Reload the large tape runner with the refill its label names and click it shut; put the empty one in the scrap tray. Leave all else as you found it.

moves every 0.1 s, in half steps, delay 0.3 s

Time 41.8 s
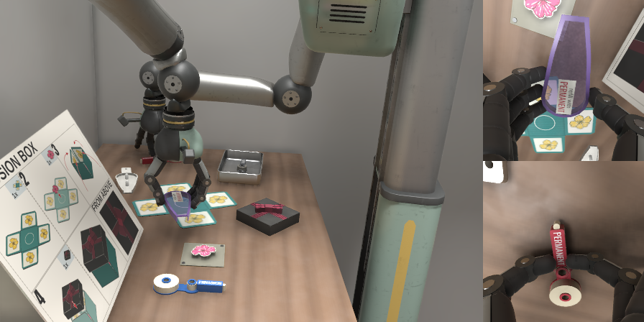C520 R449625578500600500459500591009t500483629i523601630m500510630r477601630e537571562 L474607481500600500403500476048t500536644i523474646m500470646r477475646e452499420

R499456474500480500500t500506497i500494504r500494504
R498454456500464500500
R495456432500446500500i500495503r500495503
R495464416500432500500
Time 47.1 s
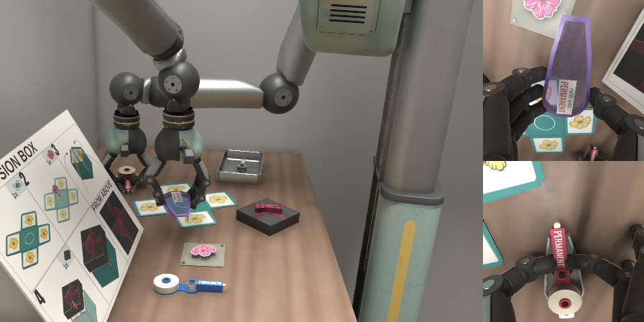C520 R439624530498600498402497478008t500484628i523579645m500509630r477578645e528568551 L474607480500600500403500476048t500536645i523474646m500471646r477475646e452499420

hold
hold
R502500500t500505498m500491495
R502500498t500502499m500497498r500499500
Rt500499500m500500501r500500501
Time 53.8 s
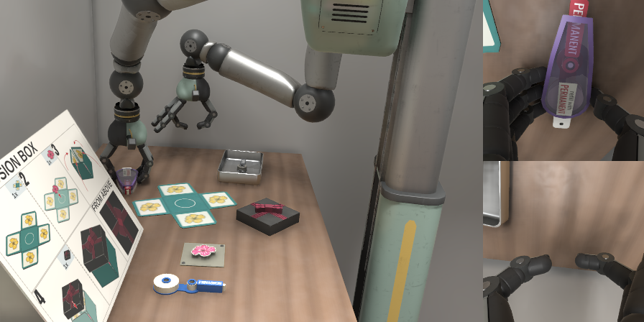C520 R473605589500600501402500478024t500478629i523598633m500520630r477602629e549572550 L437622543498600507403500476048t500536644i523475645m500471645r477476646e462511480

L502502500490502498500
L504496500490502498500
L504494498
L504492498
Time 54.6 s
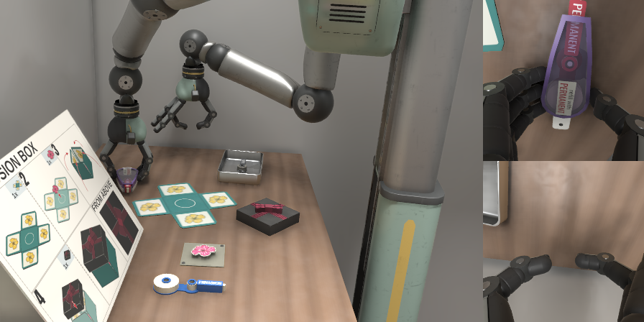C520 R473606590500600500402500478024t500478629i523598633m500520630r477602629e549572550 L437621544500600500403500476048t500536644i523474646m500470646r477475646e465511486

L502502496t500486498i500507499m500507499r500507499
L502506496t500501500i500501500m500501500r500501500
L502506496i500499500m500499500r500499500
L502504498
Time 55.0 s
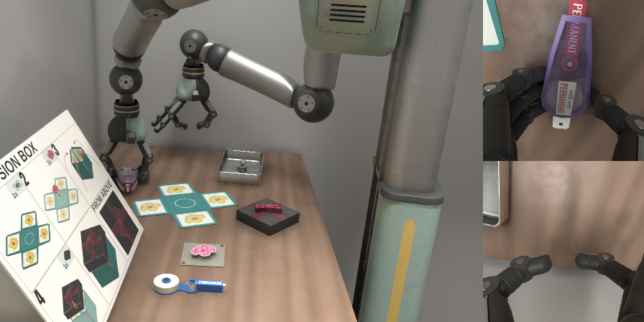C520 R473606590500600500402500478024t500478629i523598633m500520630r477602629e549572550 L437621544500600500403500476048t500536644i523474646m500470646r477475646e465510486

L502502498t500500499i500499500m500499500r500499500
L502498498i500499500m500499500r500499500
L502492498t500504500i500495500m500495500r500495500
L504486498t500509501i500488500m500491500r500486500
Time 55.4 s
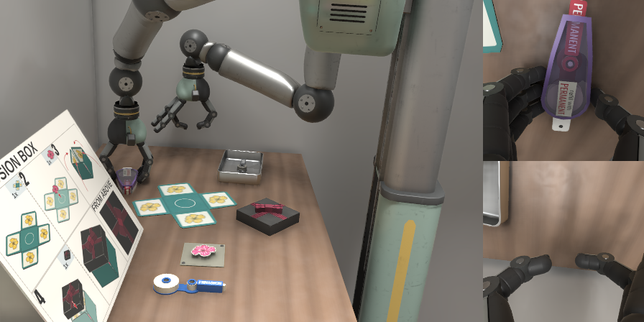C520 R473605589500600500402500478024t500478629i523598633m500520630r477602629e549572550 L437622543500600500403500476052t500538644i523472647m500468646r477473646e466511487

L506476496t500512501i500485500m500489500r500483500
L510464494t500512501i500484500m500488500r500484500
L516446493i500488500m500490500r500489500
L524434493t500504500e473452477
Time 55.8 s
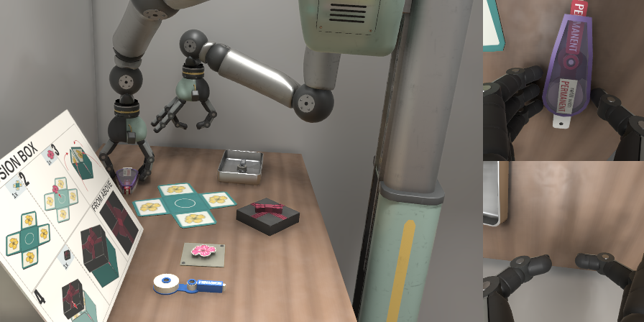C520 R473606590500600500402500478024t500478629i523598633m500520630r477602629e549572550 L437620544500600500403500477063t500543644i523465647m500463646r477465646e465510486

L526426493t500501500m500497500
L526430493t500499500
L522450495
L514468495
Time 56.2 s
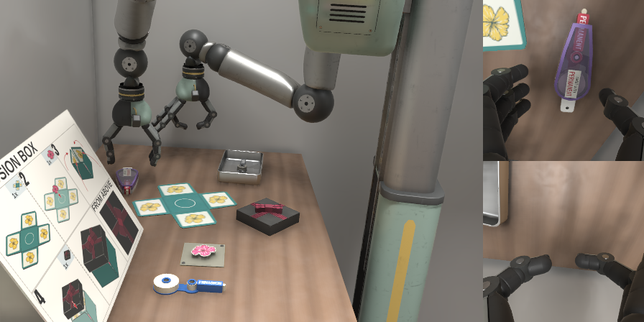C520 R473606589500600500402500478024t500478629i523598633m500520630r477602629e549572550 L440608543500600500403500477082t500552645i523452647m500452647r477452647e460503481

L508484496
hold
hold
hold
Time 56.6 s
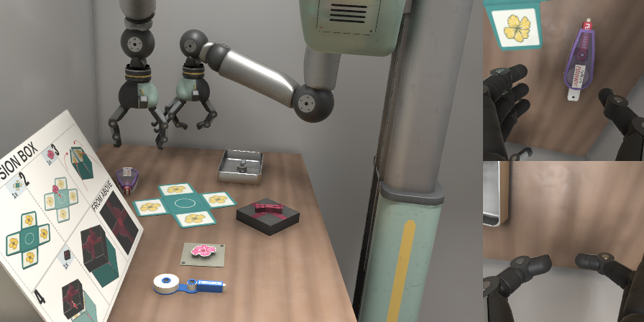C520 R473605589500600500402500478024t500478629i523598633m500520630r477602629e549572550 L444599542500600500403500477082t500551645i523451647m500451647r477452647e456496477

hold
hold
hold
hold
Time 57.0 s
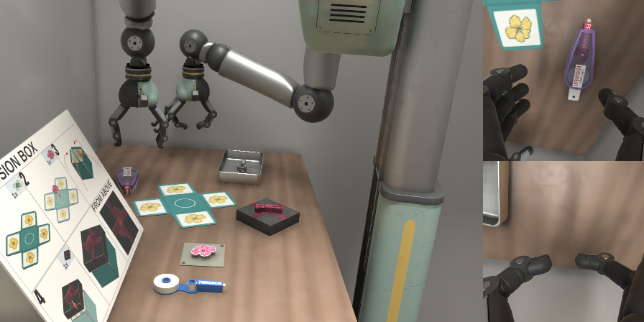C520 R473606590500600500402500478024t500478629i523598633m500520630r477602629e549572550 L444598542500600500403500477082t500551645i523451647m500451647r477452647e456495477

hold
hold
hold
hold
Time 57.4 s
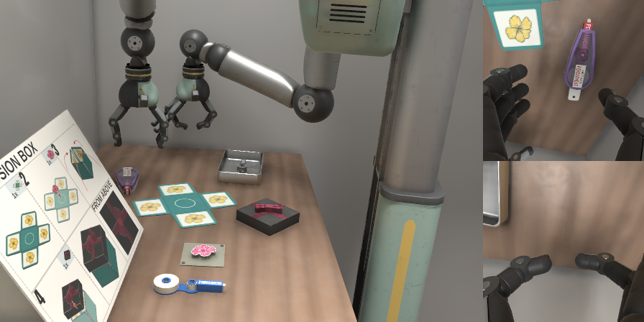C520 R473606590500600500402500478024t500478629i523598633m500520630r477602629e549572550 L444598542500600500403500477082t500551645i523451647m500451647r477452647e456495477

done
